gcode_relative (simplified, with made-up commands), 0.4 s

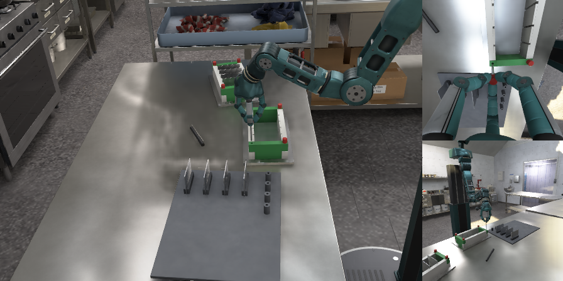R 506 -101 164, -2 1 -100, -85 52 2, 10, tips 0 -12 153, 12 7 152, -12 7 152. Base. Camera 490 1200 953, 9 -83 -55, -100 -7 -6

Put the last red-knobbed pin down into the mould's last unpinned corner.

G91 G1 X-0.9 Y-0.4 Z-5.8 A0.2 B-0.5 C0.5 S0.0
M100 (index) 1.0 0.0 0.0
